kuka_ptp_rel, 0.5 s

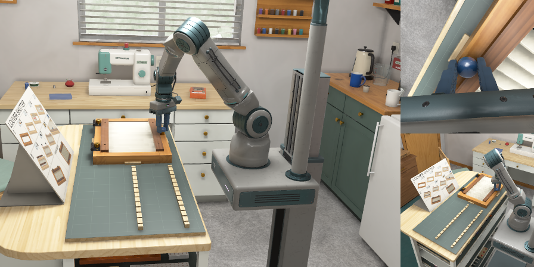R joints -13 37 -70 125 46 52 -33, 348 -268 71, 0 0 -100, 80 60 0, 29. Torso joints 546. Base. Camera 594 1550 708, -20 -92 -33, -98 20 6

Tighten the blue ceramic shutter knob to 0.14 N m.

PTP_REL {A1 -3.80, A2 11.24, A3 -10.07, A4 0.20, A5 10.62, A6 9.94, A7 51.76}
GRIP(23.8)
